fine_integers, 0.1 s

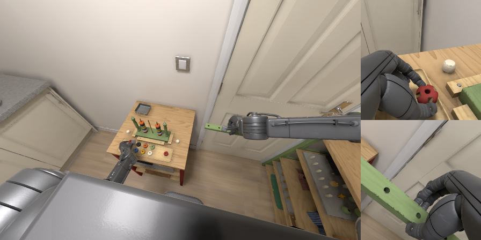R 459 -153 1097, 0 0 -100, 100 -2 0, 23, tips 12 21 105, 19 57 105, 6 57 105, -8 36 47, -18 35 43. L 398 418 836, 69 0 -73, 0 -100 0, 15, tips 13 -20 104, 13 -58 105, 5 -37 53, -8 -36 47, -18 -35 43. Base. Head 12 54. Camera 124 16 1580, 57 12 -81, 21 -98 0
45899,-15277,109689,22383,22042,25,2321,1199,2112,10457,1947,5678,10492,562,5708,10530,-822,3635,4684,-1822,3498,4255,39808,41809,83599,-29203,69,-11577,1468,1343,-2034,10422,1311,-5779,10538,524,-3745,5295,-809,-3601,4725,-1819,-3478,4313,0,0,0,2098,9437

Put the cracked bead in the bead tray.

45893,-15335,109692,22381,22040,36,841,1321,3699,10058,1851,4861,10283,529,5045,10274,-829,3650,4659,-1793,3501,4256,39737,41819,81756,-29202,42,-11516,19,1440,-3208,10120,1428,-4577,10239,524,-3743,5243,-817,-3569,4762,-1786,-3503,4382,0,-9,-1,2094,9435
